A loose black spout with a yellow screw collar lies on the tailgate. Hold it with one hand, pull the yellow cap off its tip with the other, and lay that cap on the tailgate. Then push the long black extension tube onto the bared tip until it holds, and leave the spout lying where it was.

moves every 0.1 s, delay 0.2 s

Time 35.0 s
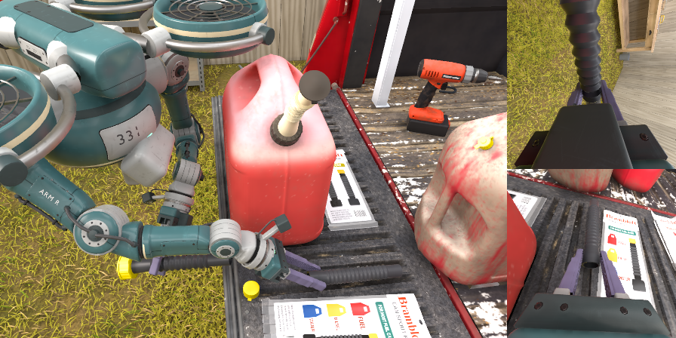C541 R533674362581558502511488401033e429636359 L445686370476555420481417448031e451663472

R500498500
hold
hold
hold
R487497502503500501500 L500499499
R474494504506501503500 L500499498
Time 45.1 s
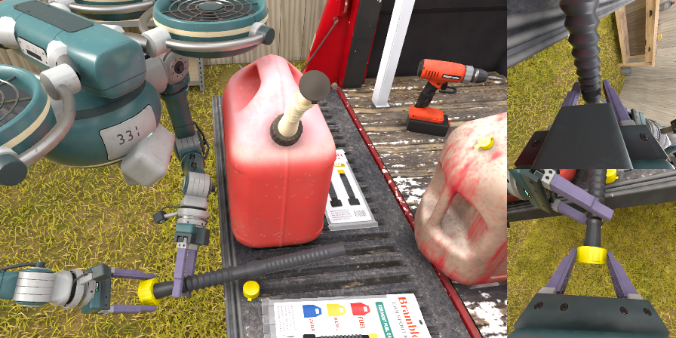C541 R445688360568565534516532406056e354626338 L461684356490556418479418447052e455663458

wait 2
L501496506
L502489516
R502499500500501500500 L503483529
R505498500 L503482539
R517493497499503501500 L502489539
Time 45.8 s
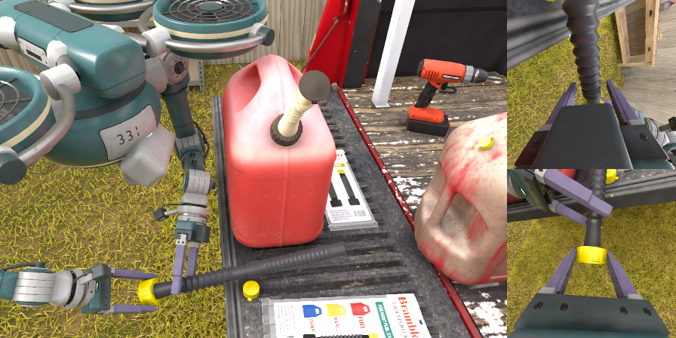C541 R445687360568565534516532407056e354626338 L462681360490556418479418447058e455663462

R534486491498507502500 L500501531
R548480487497510502500 L498509519
R554476487497511502500 L499510511
R555477491498510502500 L499507507
R555478496499508503500 L499505506
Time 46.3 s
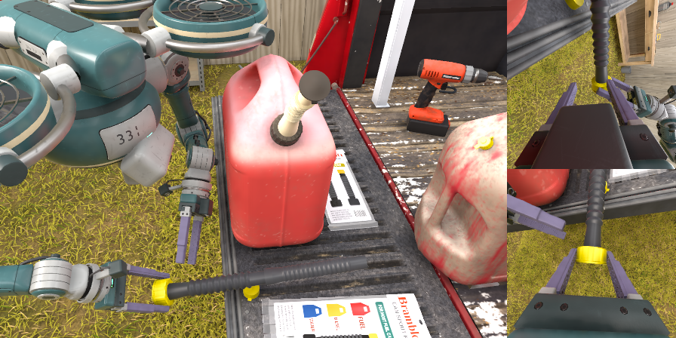C541 R458682357568569525505530405056e365637338 L462680374490556418479418447058e455662475

R555480502499507503500 L499505505
R555482507500506504500 L499504504
R554485512500505505500 L500504504
R554487516501504506500 L499504504
R553490520501503506500 L499504504
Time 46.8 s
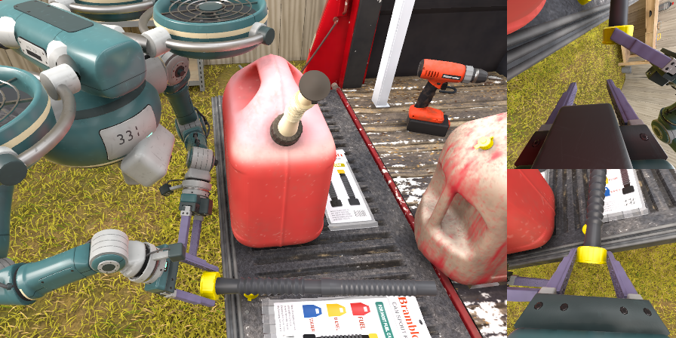C541 R484673357565574516491529405056e396643341 L461682376490556418479418447058e454661478

R553493524502503507500 L499504504
R551497526503502507500 L500504505
R548501525503502507500 L500504505e502498507
R539507521502502506500 L499504504e502498506
R527512515501502504500 L499503503e501499504
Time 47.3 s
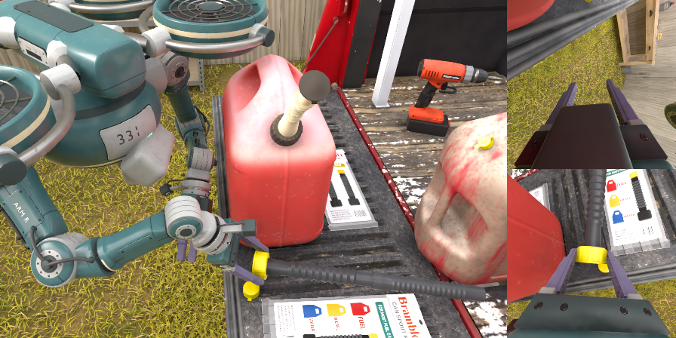C541 R509669367555582515482530406056e425634352 L461684378490556418479418447058e454660481

R516516508 L499502502e500499503
R507518502500501500500 Le500500501
R503518500
R500517500
R500514500 L500500500
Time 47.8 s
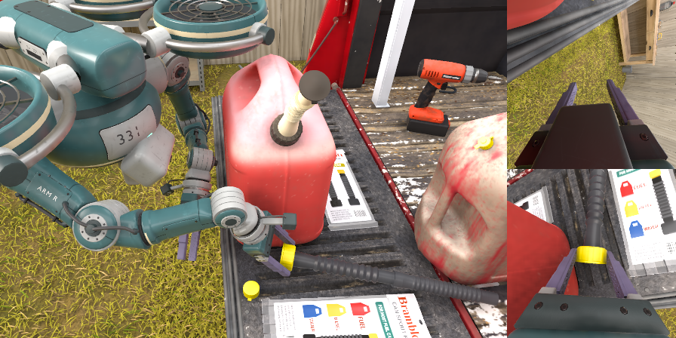C541 R519675372551585515478530407056e433630360 L461685379490556418479418447058e454660482

hold
hold
hold
hold
R500500500500500500514
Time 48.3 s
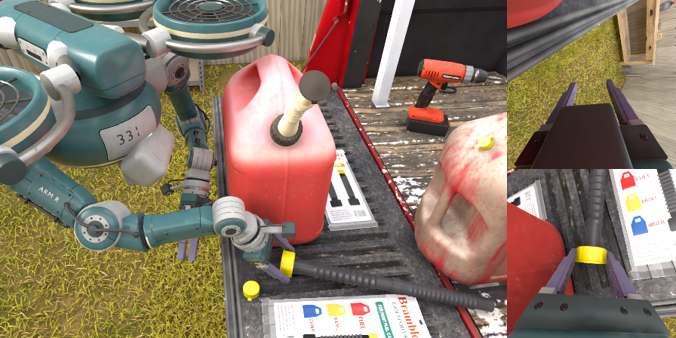C541 R519680372551585515478530407056e433632361 L461685379490556418479418447058e454660482

hold
hold
hold
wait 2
R498493498
R494481495
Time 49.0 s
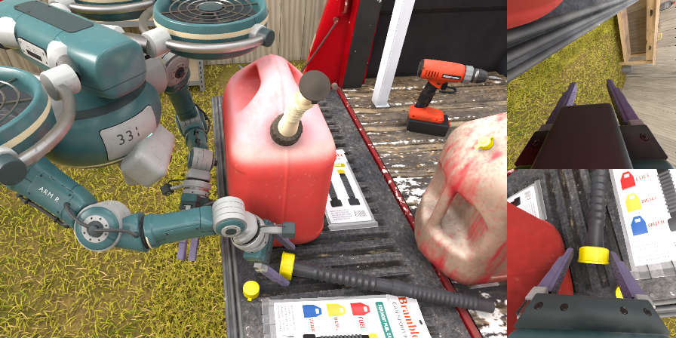C541 R519680372551585515478530407070e433632361 L461685379490556418479418447058e454660482

R489467492
R486458489
R486458490
R489465491
R492478495
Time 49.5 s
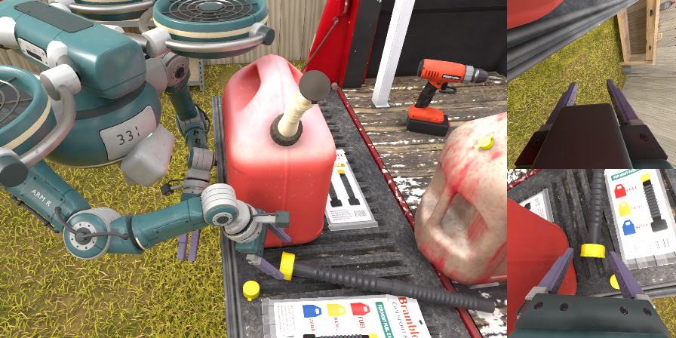C541 R514665369551584515478530407070e430629354 L461685379490556418479418447058e454660482

hold
R499497499
hold
hold
hold
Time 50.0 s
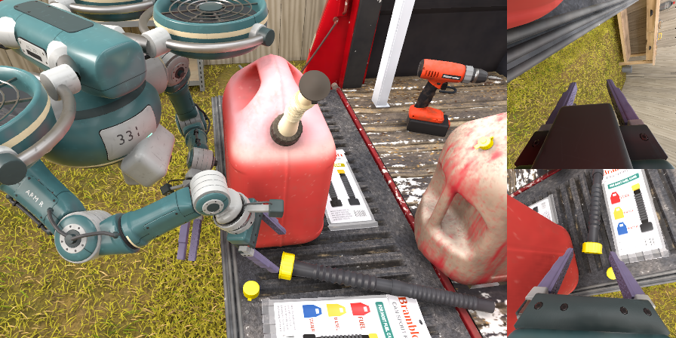C541 R512659367551585515478530407070e429627352 L461685379490556418479418447058e454660482

hold
hold
hold
hold
hold
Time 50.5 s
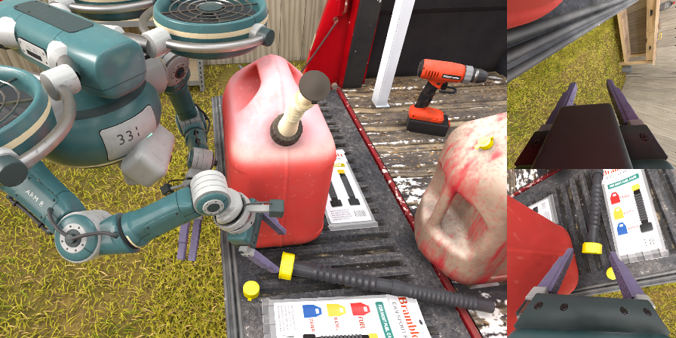C541 R512659367551585515478530407070e430627352 L461685379490556418479418447058e454660482

hold
hold
hold
hold
hold
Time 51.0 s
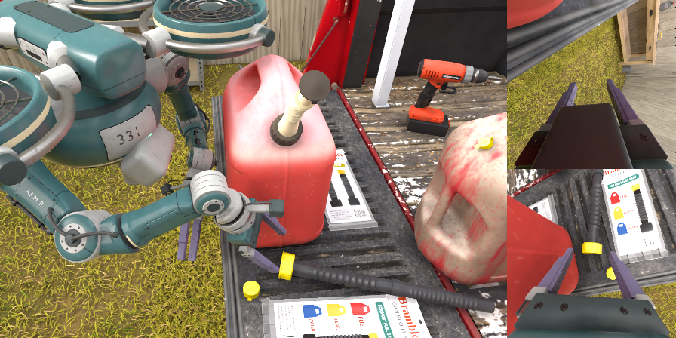C541 R512660367551585515478530407070e430627352 L461685379490556418479418447058e454660482

done
